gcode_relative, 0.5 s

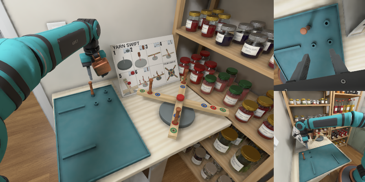R 247 656 173, 0 -1 -100, 97 26 0, 46. Base. Camera 329 -12 596, 14 77 -63, 98 -17 1

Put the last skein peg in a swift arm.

G91 G1 X-33.6 Y32.2 Z-31.2
